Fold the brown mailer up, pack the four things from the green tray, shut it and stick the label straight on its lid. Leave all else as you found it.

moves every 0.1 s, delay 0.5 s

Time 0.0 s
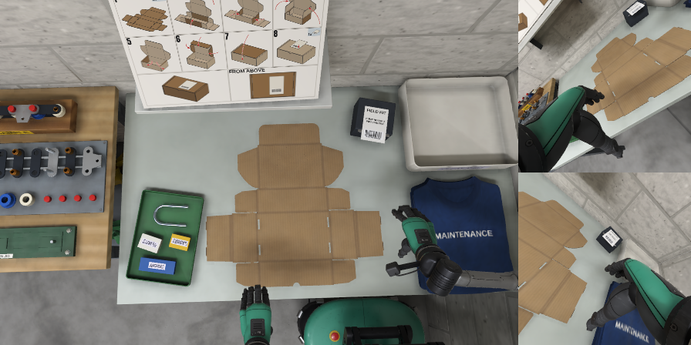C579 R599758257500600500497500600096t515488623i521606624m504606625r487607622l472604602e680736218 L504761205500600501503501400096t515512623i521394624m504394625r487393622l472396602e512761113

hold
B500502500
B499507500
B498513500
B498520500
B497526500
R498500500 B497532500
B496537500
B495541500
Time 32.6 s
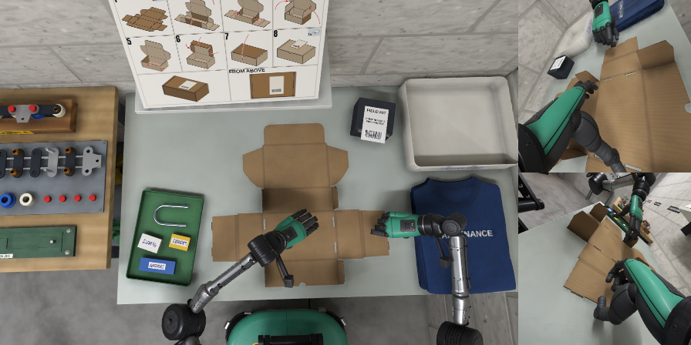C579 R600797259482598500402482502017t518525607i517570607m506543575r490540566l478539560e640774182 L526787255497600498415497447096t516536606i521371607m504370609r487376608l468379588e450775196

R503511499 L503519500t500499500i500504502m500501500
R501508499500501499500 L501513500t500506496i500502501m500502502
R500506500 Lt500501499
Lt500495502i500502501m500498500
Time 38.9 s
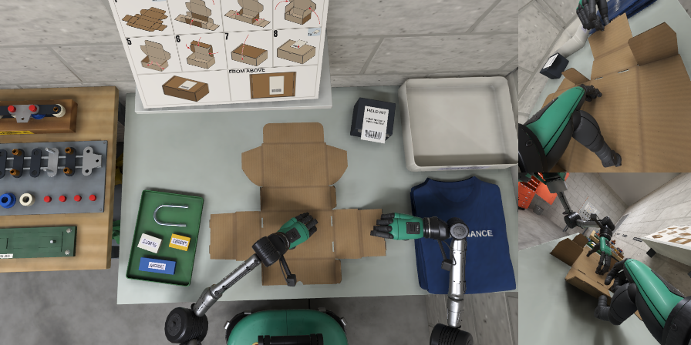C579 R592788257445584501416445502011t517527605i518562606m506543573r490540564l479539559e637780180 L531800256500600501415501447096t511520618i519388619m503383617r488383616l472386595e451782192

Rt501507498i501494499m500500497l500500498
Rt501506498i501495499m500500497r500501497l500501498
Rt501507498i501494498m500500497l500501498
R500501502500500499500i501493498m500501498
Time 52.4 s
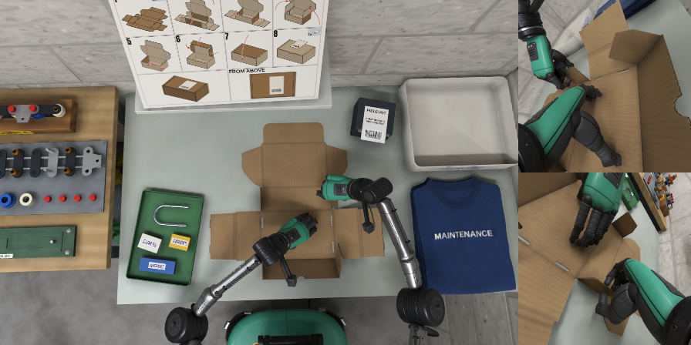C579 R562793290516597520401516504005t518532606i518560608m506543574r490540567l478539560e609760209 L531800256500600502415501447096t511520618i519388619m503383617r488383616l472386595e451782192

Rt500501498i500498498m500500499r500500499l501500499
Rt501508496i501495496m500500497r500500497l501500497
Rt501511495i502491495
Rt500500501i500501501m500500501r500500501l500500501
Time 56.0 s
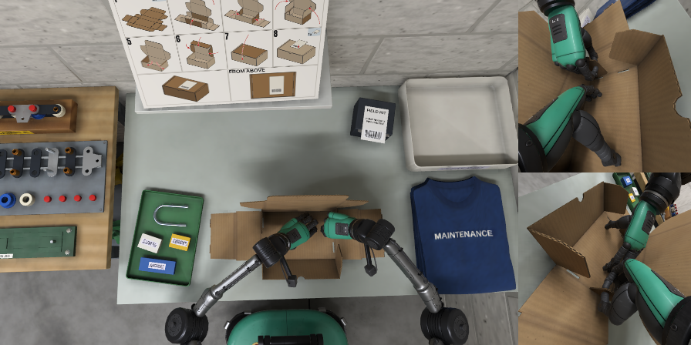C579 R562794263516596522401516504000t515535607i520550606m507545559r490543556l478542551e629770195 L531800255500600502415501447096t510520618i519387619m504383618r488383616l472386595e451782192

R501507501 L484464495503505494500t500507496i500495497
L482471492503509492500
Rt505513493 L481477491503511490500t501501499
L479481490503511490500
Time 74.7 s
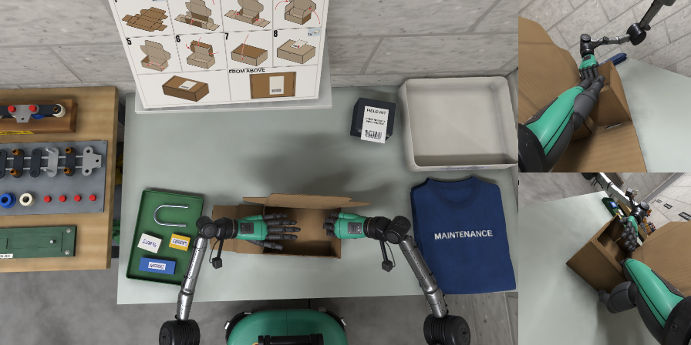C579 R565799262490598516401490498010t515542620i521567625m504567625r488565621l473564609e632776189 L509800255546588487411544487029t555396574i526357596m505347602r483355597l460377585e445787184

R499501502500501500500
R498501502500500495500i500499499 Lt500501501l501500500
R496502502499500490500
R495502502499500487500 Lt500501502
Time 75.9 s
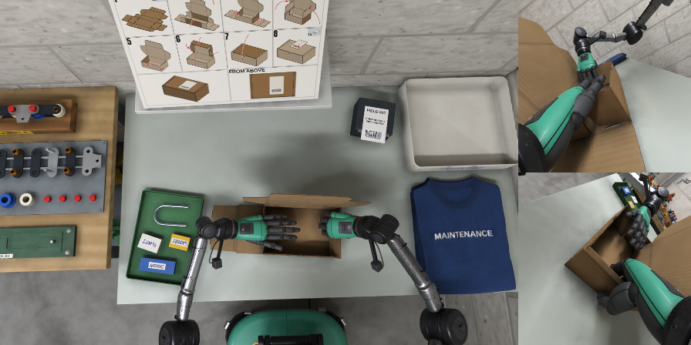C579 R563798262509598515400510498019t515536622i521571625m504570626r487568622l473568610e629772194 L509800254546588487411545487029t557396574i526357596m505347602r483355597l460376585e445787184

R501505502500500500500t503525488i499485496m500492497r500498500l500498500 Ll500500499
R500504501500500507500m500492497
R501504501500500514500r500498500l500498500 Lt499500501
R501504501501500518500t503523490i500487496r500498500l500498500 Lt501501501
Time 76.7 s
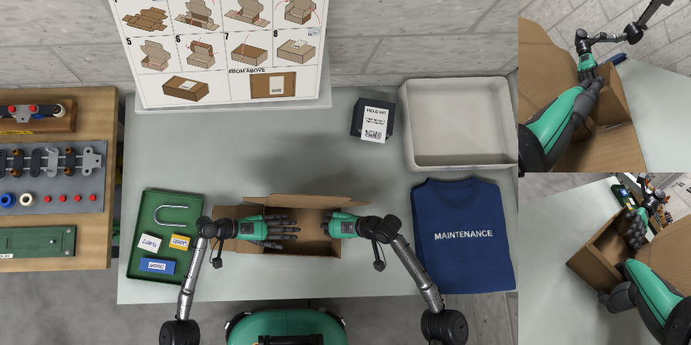C579 R564798262503599515400503498009t515540621i520565624m504564624r488564622l473566610e630773193 L509800255546588487411544487029t554396575i526357596m505347602r483355597l460378587e445787184

Lt500501501l499498496
hold
R497502501500500501500 Ll499497496
R497502501502500500500t503517493i499489497m501493498r500496498l500499500 Lt500501501l499498495
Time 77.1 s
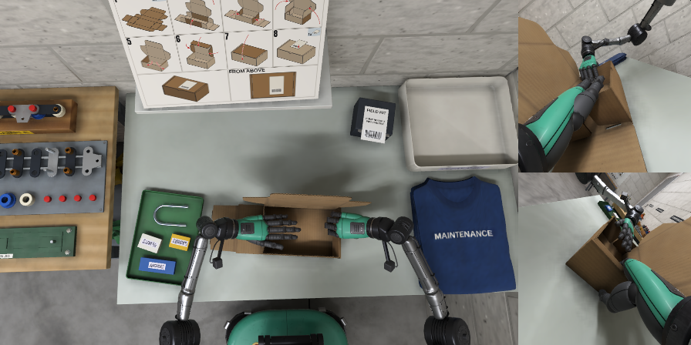C579 R565799262483597516401483498006t515543621i521564624m504564625r487563622l473565610e633777188 L510800255546588487411544488029t555396574i526357596m505347602r483355597l461379587e445787184

R496502501505501497500t503515494i499490497m501494498 Lt499500501l499498495
R495502501508501494500t502513495i499491497 Ll500498495
R495502501509501493500i499492497m500495498l501500500 Lt499500501l500497494
R496503501509501494500t502512495r500497499l500501500 Lt501501501l499497494
R497503501509501497500i500493498m500496498 Ll499497494
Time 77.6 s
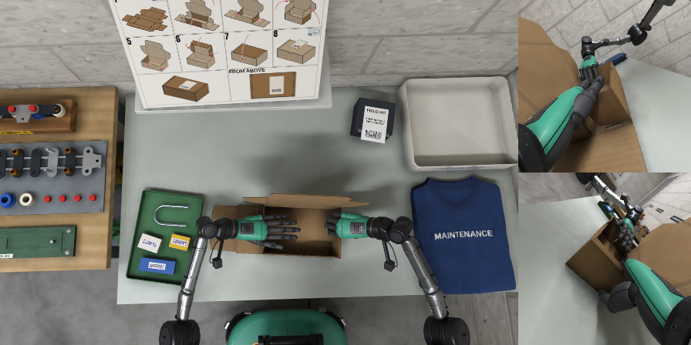C579 R565799262484597516401484498006t515542621i521563624m504563624r488562622l473563609e633777188 L509800255546588487411544487029t554396574i526357596m505347602r483355597l460378586e445787184

R498503501510501500500t502512496r500498499l499500500 Ll499497493
R498504501511501501500i500494498 Ll499497493
R498505501513500501500 L500512499l499497494
R498507501516500501500m500497499r500499500e513502482 L500506499l499497493
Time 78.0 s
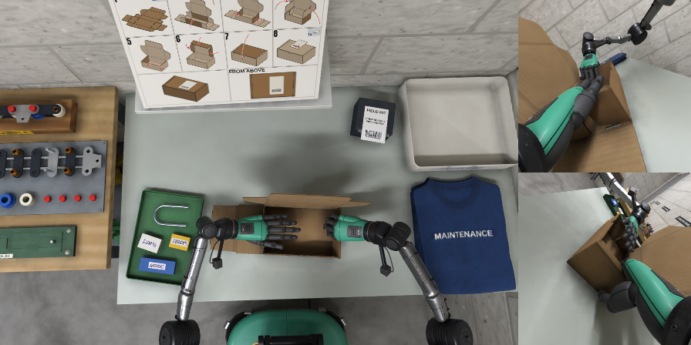C579 R564798262492596526400492498007t515541621i521563624m504563625r488562621l473563609e635777186 L509800255546588487411544487028t553395574i526357596m505347602r483355597l460376584e445787183

R499509501515500501500t499515494i500496498m500498499 L500502499t501501502l499497493
R499512501t499516493r500499500 Ll500498494
R500516500505499500500 L501503500498500499500t502501501l500498495
R500517500 Lt501501500l500499496
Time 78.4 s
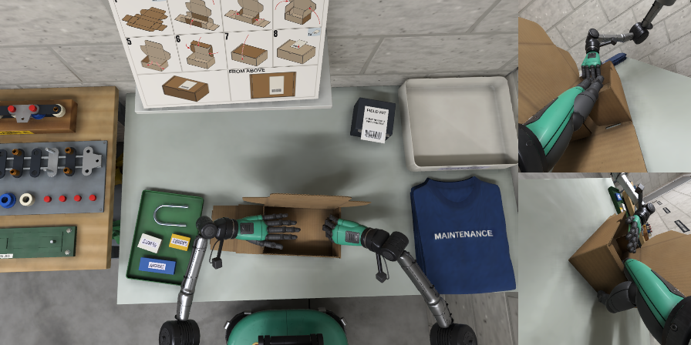C579 R564798262495592540400495499008t517540622i521562624m504562624r488561621l472563609e638777183 L509800255546588487411544487028t553395574i526357596m505347602r483355597l459374581e445787184

R499518500t499509497i500499500 Lt502502500l500499496
Rt501500500i500501500m500501500 Lt501501500l500499496
Rt501498500r500501500l500501500 Lt500500499l499499496
Ri500502500m500502500r500502500l500502500 Ll499499497
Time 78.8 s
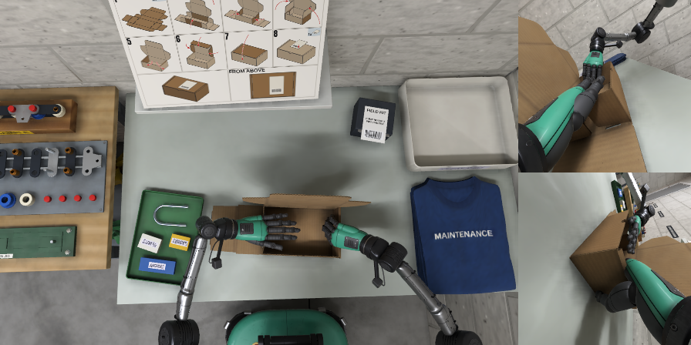C579 R564797263496585553400495500008t520538623i521560623m504561624r488560621l472563609e641777179 L509800254546588486411544487029t555396575i526357596m505347602r483355597l459372577e444787183

Rt500499500i500503500m500503500r500504500l500503500 Lt498499500l499500497
Rt500499500i500504500m500504500r500504500l500504500 Lt499499500l500500497
Rt500497500m500504500r500504500l500504500
Ri500500501 Ll500500497
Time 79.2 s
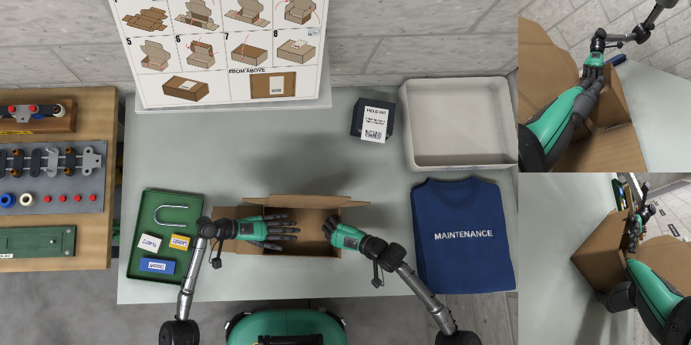C579 R564798263497585552400496501008t519538623i521560623m504560623r488560621l472563609e641777179 L509800254546587486412545487030t556397575i526357596m505347602r483355597l459371577e445787184

Ri500498500 Lt498499500l501504504
R502515501504499500500t499496501i500499501m500501501r500503500l500503500 Ll500502503
R502516501t497495501i500503501m500502501r500504501 Lt498500500l501502504
R502517501t497494501i500505502m500502501 Lt498500500l500501502
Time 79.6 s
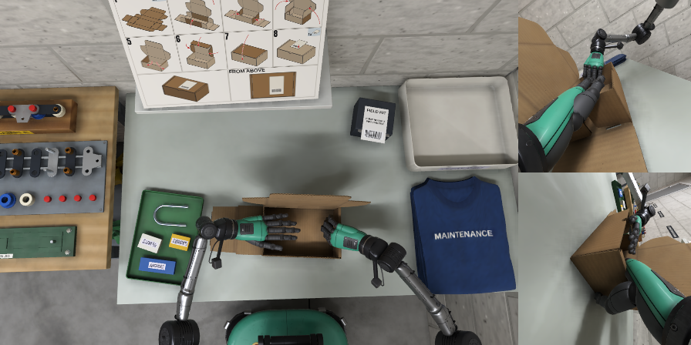C579 R563798263495585553400495500014t520534623i521563623m504563623r488563621l472566609e641778179 L509800254546587486412545487029t555396574i526357596m505347602r483355597l459371577e445788183

R502518501t497496501m500502501 Lt498500500l500501503
Rt498497500i500504501 Ll500501503
Ri500504501 Ll500501503
Ll501502503
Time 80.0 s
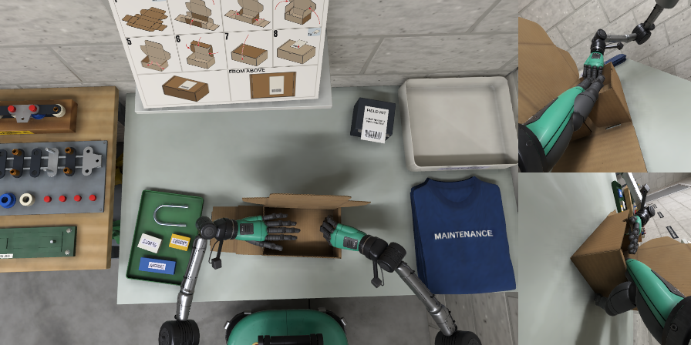C579 R563798263495585553400494499018t519531623i521563623m504566624r487566621l473570609e641778178 L509800254546587486412545487029t555396574i526357596m505347602r483355597l459374578e445788183

Ri500505501 Ll501502503
R502517500 L501505502t500500501l501502503
R501515500504498499500 L503507502l500501501
R501512500t499504500i501498501m500495500r500495500l500495500 L504508501l500501501
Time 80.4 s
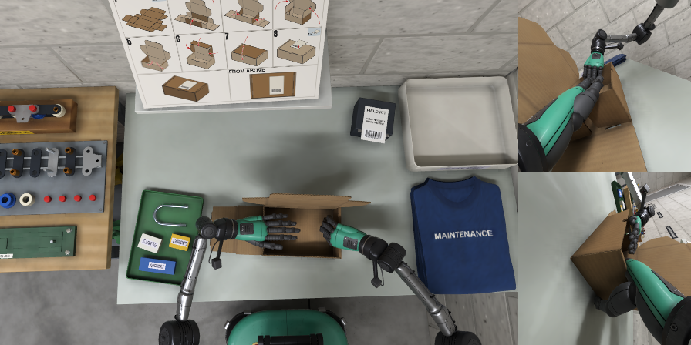C579 R563798263495585553400494499027t516526624i521566624m504568625r487570622l473572609e641778178 L509800254546587486412545487028t552395574i526357596m505347602r483355597l459375581e445788183

R501508500504498500500 L504507501t498500500
R501505500i500496500m500495500r500494500l500495500 L504500501l500501502
R501502500t500503500i500494499m500495500r500494500l500495500 L503489501
R501501500t500503500i500494499m500495500r500494500l500495500 L501478499t500500501
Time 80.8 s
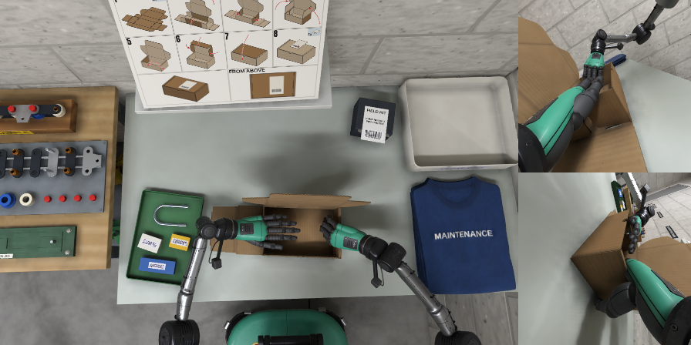C579 R563798263495585553400494500029t516525624i521568625m504569625r487570622l473572609e641778178 L509800254546587486412545487028t553395574i526357596m505347602r483355597l460377584e445788184

Ri500496500m500495500r500494500l500495500 L498469497t502500501l500500499
Rt500503500i500497500m500495500r500494500l500495500 L496469495t503500500
Rt500503500i500497500m500495500r500494500l500495500 L496474494t503500500e492490502
Rt500504500i500496500m500495500r500494500l500495500 L497482495l500499499
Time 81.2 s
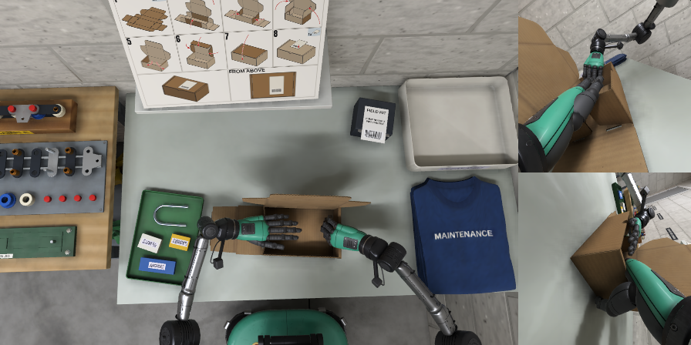C579 R563798263494584553400494498022t515528624i521567626m504564625r487565622l473567609e641778178 L510800254546588486411545487028t552395574i526357596m505347602r483355597l460377585e445788184

R500502500t500499500i500496500m500495500l500495500 L498491497t502501500
Ri500496500m500499500r500499499l500495500
Ri500496500 L500501500t500500499
Ri500496500 Lt499500500
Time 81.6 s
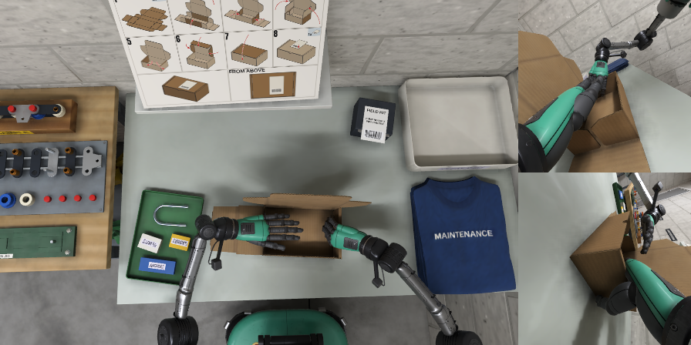C579 R563798263494583555400495497013t515531624i521561625m504558625r487557622l473561609e641778178 L510788253546587485412545486029t554396575i526357596m505347602r483355597l460378586e444785185

Ri500496500
Rt500506499i500498499m500498499l500498500
Rt502519494i499492496m500495497r501498499
Rt503530488i499486493m500492496r501497499 L500500499
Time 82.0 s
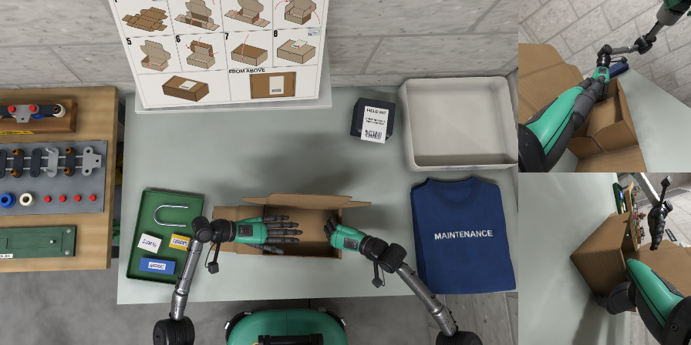C579 R563797263494583555400495497009t515531624i521556625m504553626r487553622l473555609e641777178 L509783252546587485412545486029t556396575i526357596m505347602r483355597l460377585e442783185

Rt504532486i499484493m501491496r501496499l501497499
Rt504532486i499484493m501491496
hold
L499499501
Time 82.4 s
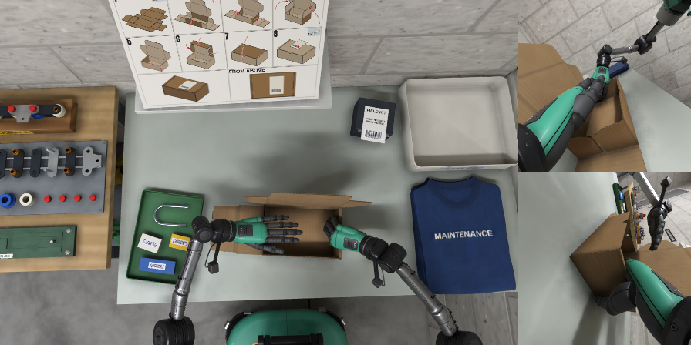C579 R563797263494583555400495497008t515531624i521553626m504554625r487553621l472553609e641777178 L509783252547587485412545486029t555396574i526357596m505347602r483355597l460377585e442783185

R501503499500500501500t502533485 L487487502501501498500
R502503499500500503500 L474472504503502496500
R502503499500500503500 L467465505503502495500
R502503499500500503500 L466464506503502495500
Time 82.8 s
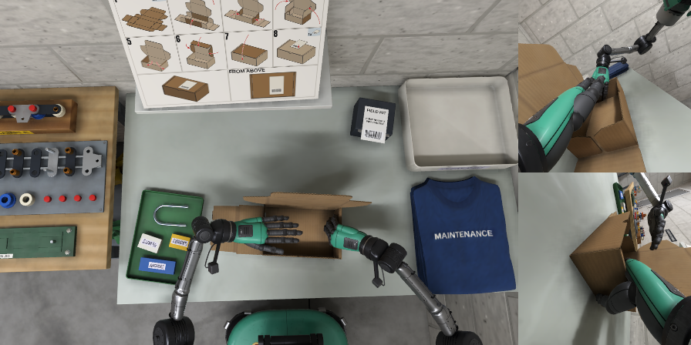C579 R563797263494583555400495497004t516533624i525552625m505552625r488552621l473552609e641777178 L509783251547587485412545486029t555396575i526357596m505347602r483355597l460377585e441783185

R502503500500500504500 L465465506503502495500
R502503500500500504500i493485492r500497498l501497499 L466466506503502495500
R502503500500500503500 L467470506503502495500
R501503500500500504500 L466476506503501495500
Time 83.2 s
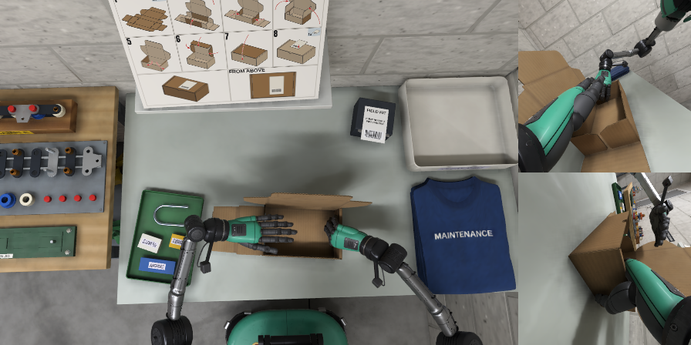C579 R563797263493583556400493497004t517533624i526551625m505551625r488552621l473551609e642778177 L503777252549586486413548488029t555396575i526357596m505347602r483355597l460377585e440781186

R501502500500500504500 L466489507502501496500
R502502500500500504500 L466501507502502496500
R501502500500500505500 L466511507503502495500
R502502500501500505500 L466517508503502495500
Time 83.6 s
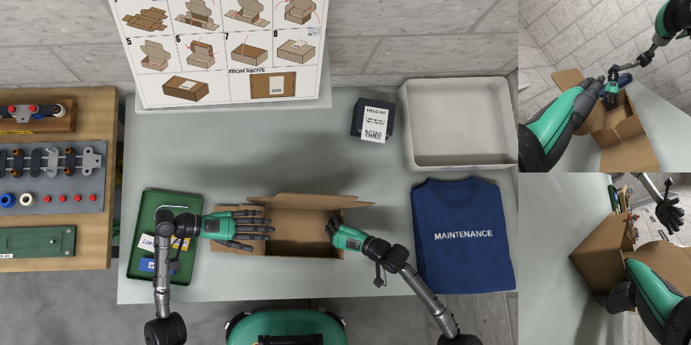C579 R563797263489582556401489497004t517533624i526551625m505551625r488552621l473552609e642778175 L489761255556582489417555493029t555396575i526357596m505347602r483355597l460377585e437774189

R502502500501500505500 L468523508503502496500
R502502500500501505500 L471527507503501496500
R502502500500501507500 L478528504502501496500
R503502500501500510500 L486527503502502497500
